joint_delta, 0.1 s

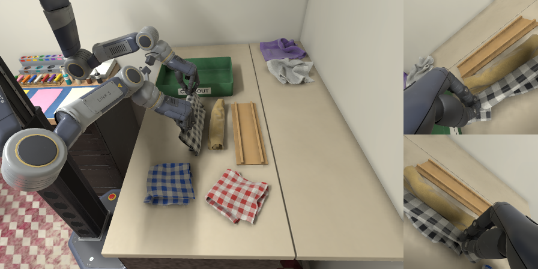R joints 33 52 -104 96 10 -66 79, 487 -33 100, 8 7 -99, 99 6 8, 0, tips 15 40 126, 25 49 125, 5 50 126, -10 43 56, -22 42 51. L joints 34 3 -37 102 6 -63 -1, 488 165 100, 7 -7 -99, -99 8 -8, 0, tips 15 -40 125, 23 -46 124, 6 -52 125, -10 -43 56, -22 -42 51. Torso joints 807. Base. Camera 602 -631 641, -8 71 -70, 100 4 -7

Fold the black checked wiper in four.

R515481477509462501517500t502521492i496492497m500491496r500500500l500500500 L510461509512495527471500t503482493i498506497m499507497r500500500l501500500
